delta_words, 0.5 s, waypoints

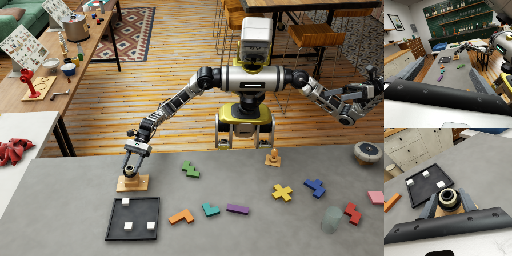R -304 984 927, -35 50 -79, -92 0 40, 51. L 541 683 1008, -98 7 -17, -13 43 89, 110. Base. Camera 1088, -2 64 77, 100 3 0

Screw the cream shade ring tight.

R right 1 up 3 near 1 tipaway 13 tipright 6 L right 0 B500500500
